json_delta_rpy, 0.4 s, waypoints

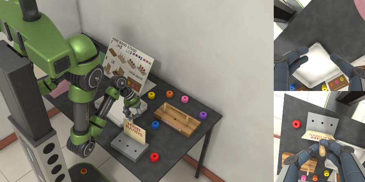R 320 -243 1052, 0 0 -100, -41 91 0, 0, tips 0 -7 144, 12 9 146, -12 5 145. L 359 201 994, 0 0 -100, 71 71 0, 50, tips 0 34 145, 12 -33 146, -12 -33 146. Base. Camera -394 -983 2214, 52 51 -69, 70 -71 0

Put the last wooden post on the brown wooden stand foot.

{"right": {"position": {"x": 108.9, "y": -21.4, "z": -2.1}, "rotation": {"roll": -0.1, "pitch": 0.0, "yaw": 1.2}, "thumb": {"thumb_x": 0.0, "thumb_y": 5.5, "thumb_z": -2.2}, "index": {"index_x": 0.0, "index_y": -5.9, "index_z": -2.5}, "middle": {"middle_x": 0.0, "middle_y": -2.9, "middle_z": -0.9}}, "left": {"position": {"x": 0.6, "y": 0.1, "z": -0.3}, "grip": 0.39, "thumb": {"thumb_x": 0.0, "thumb_y": 0.4, "thumb_z": -0.3}, "index": {"index_x": 0.0, "index_y": 0.4, "index_z": -0.1}, "middle": {"middle_x": 0.0, "middle_y": 0.3, "middle_z": -0.1}}}
